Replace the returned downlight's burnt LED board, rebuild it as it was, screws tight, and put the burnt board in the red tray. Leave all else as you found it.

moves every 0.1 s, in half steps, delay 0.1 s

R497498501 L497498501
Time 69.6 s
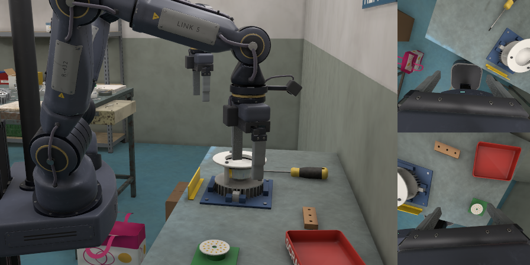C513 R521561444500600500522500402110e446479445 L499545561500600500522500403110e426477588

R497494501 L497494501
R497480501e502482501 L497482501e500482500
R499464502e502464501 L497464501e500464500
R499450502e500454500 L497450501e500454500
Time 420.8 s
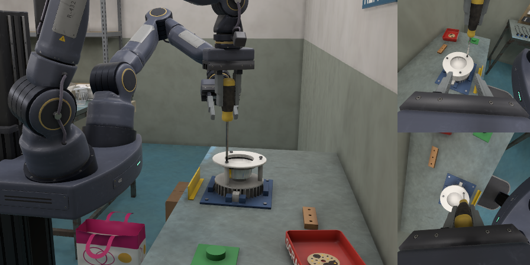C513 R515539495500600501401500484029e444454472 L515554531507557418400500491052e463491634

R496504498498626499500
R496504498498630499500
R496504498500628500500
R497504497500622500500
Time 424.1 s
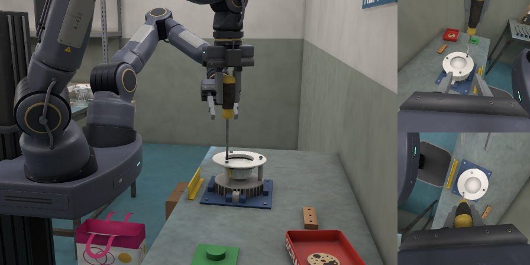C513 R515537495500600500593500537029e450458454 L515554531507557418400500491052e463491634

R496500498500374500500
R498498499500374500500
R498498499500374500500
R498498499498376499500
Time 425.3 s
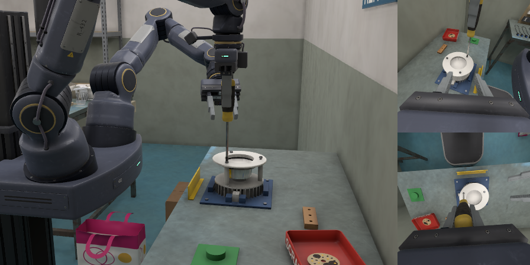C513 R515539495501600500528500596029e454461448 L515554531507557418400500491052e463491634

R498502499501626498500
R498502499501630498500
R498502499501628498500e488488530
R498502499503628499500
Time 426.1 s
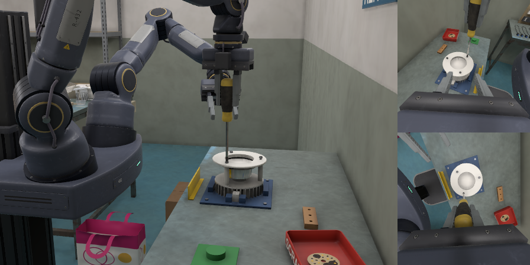C513 R514539495500600499588500452029e450457458 L515554531507557418400500491052e463491634

R498502499501628498500
R498502499501628498500
R498502499501630498500
R499502497501628498500
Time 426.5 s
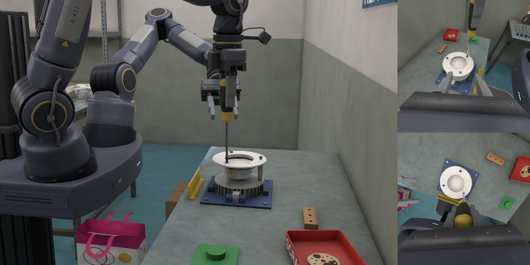C513 R514539495500600500517500401029e448455463 L515554531507557418400500491052e463491634

R499502497501628498500
R499502497501628498500e490496535
R499502497501626498500
R498502499500626500500
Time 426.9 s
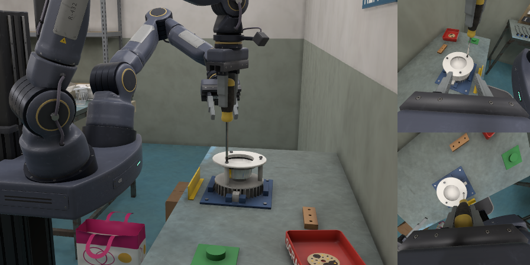C513 R514539495500600500433500426029e445454468 L515554531507557418400500491052e463491634

R499504497500626500500
R498504499500626500500
R498504499500626500500
R498504499498626499500
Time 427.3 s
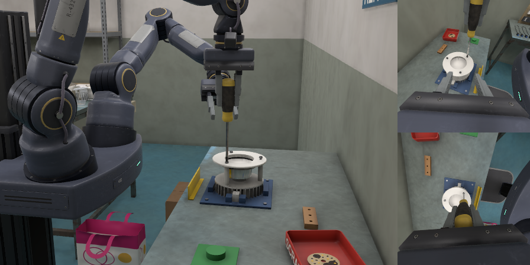C513 R515539495500600501400500505029e444454475 L515554531507557418400500491052e463491634

R497504497500628500500
R497504497501630498500
R497504497501620498500
R498504499498580499500
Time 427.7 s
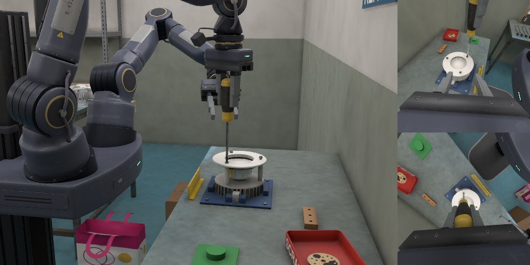C513 R515539495500600501441499581029e441454482 L515554531507557418400500491052e463491634

hold
R496504498500508500500
R497504497
R497502497
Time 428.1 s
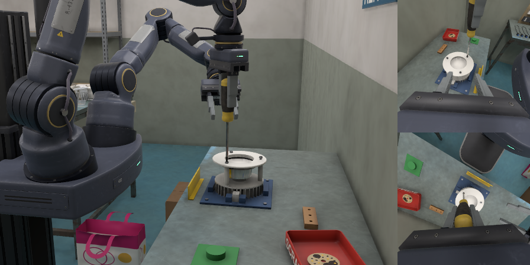C513 R515539495500600500462500592029e441455487 L515554532507557418400500491052e463491634

R496496498
R496488498500494500500
R496488498500452500500
R498492499500404500500
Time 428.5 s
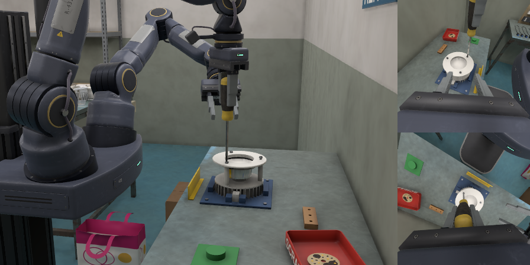C513 R515538495500600500457500590029e440455486 L515554532507557418400500491052e463491634

R499498497500382500500
R499498497500374500500
R496498498501374498500
R496498498501376498500
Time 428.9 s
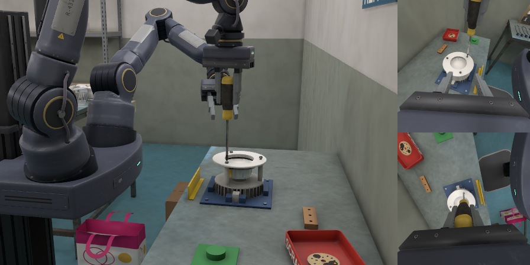C513 R515538495500600500404500528029e442454478 L515554531507557418400500491052e463491634

R496498498500376500500
R498498499500376500500
R498498499500376500500
R498498499500376500500e509504480
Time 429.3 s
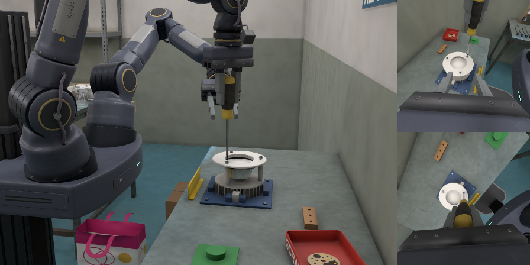C513 R515538495500600500424500435029e445454469 L515554531507557418400500491052e463491634

R498498499498374499500
R496498498498376499500
R497498497500374500500
R497498497499374502500
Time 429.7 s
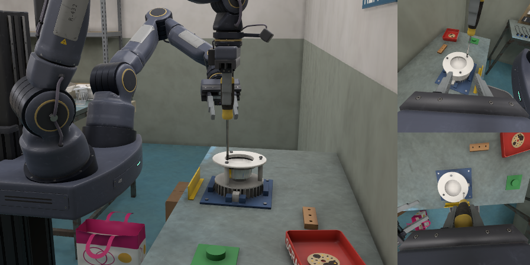C513 R515537495500600500493500400029e446455466 L515554532507557418400500491052e463491634

R498498499500374500500
R498500499500374500500
R498500499498374499500
R498498499498376499500
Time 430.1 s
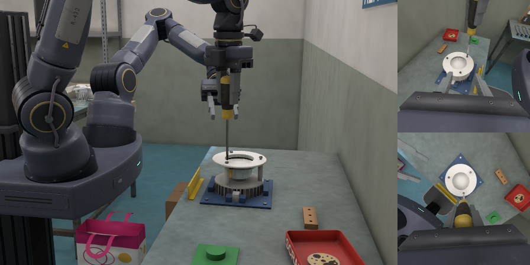C513 R515537495500600500574500433029e448456460 L515554531507557418400500491052e463491634

R496498498500376500500
R496498498500374500500
R496498498500374500500
R498498499500374500500
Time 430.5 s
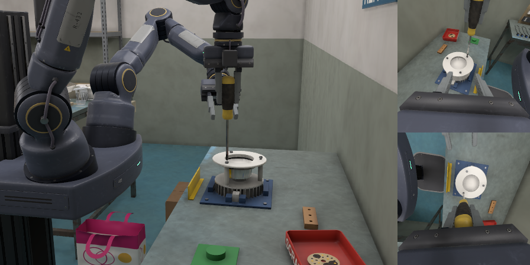C513 R515537495501600499599500516029e450457456 L515554531507557418400500491052e463491634

R498500499500374500500
R498500499500376500500
R498498499500374500500
R498498499500376500500e509508484
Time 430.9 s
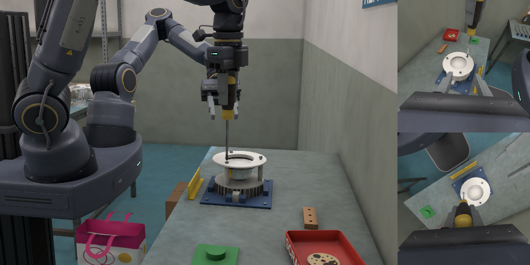C513 R515538495500600500539500592029e453460450 L515554531507557418400500491052e463491634

R498498499499374497500
R496500498501382498500
R497506497500424500500
R498512499500476500500
